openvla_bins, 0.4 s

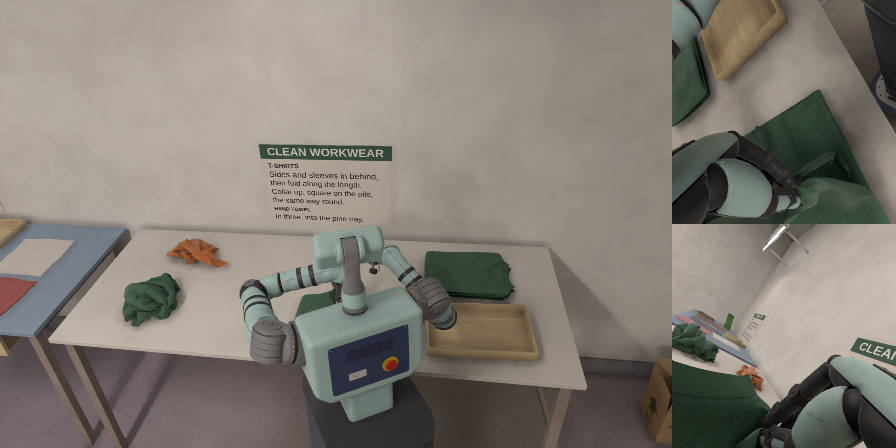R 31 160 2016, -57 63 54, -66 -73 15, 0, tips 14 27 104, 18 38 104, 3 37 104. L 2 286 1831, -52 66 54, -81 -18 -56, 0, tips 13 -41 104, 18 -52 105, 4 -49 105. Base. Camera 1449, -6 -83 -55

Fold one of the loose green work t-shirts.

156 150 139 133 113 151 1 128 128 128 128 128 128 128 128 128 155 151 139 132 117 144 0 128 128 128 128 128 128 128 128 128 128 128 128
